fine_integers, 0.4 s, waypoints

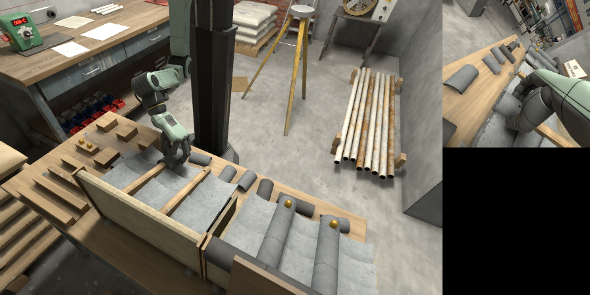R 518 291 145, 32 2 -95, -11 99 -2, 45, tips 20 24 149, 31 89 150, 8 88 150, -13 52 68. Base. Camera 905 739 788, -59 -37 -72, -56 83 3
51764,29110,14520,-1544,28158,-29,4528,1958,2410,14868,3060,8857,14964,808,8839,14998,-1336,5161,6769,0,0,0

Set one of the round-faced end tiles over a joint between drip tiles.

51785,29126,14321,-1545,28159,-31,4765,1905,2349,14873,3075,8979,14983,813,8959,15011,-1331,5076,6816,4,-1,-1
